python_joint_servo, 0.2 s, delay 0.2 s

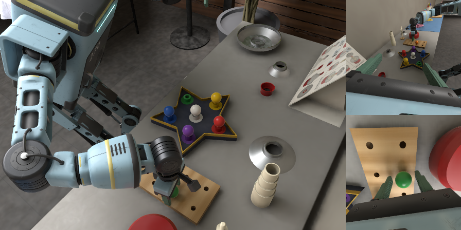R joints 94 72 -79 100 -100 80 -140, 468 -448 45, 0 -1 -100, -20 -98 1, 60. L joints 79 41 -19 94 114 -83 116, 541 197 329, 8 -93 -35, -95 4 -32, 110. Torso joints 391. Base. Camera 603 -795 838, -19 62 -76, 98 20 -8
right.servo_j([1.635, 1.260, -1.373, 1.746, -1.747, 1.393, -2.448])
right.gripper.move(0.060)
left.servo_j([1.377, 0.720, -0.340, 1.645, 1.982, -1.450, 2.027])
left.gripper.move(0.110)
torso.move(0.391)
base.move(0.000, 0.000, 0.000)

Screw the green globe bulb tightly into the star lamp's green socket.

right.servo_j([1.634, 1.257, -1.372, 1.737, -1.741, 1.395, -2.454])
right.gripper.move(0.031)
